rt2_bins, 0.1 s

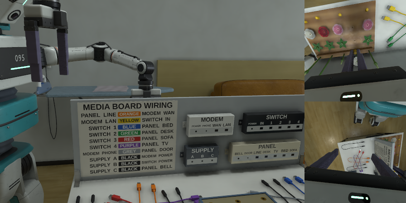R 341 -149 453, 0 0 -100, 0 100 0, 128. L 536 275 174, 4 -14 -99, 95 30 0, 13. Base. Camera 692 -777 538, -12 97 -23, 99 13 2

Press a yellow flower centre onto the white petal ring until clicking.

0 128 128 128 128 128 128 0 132 114 128 128 128 128 255 128 128 128
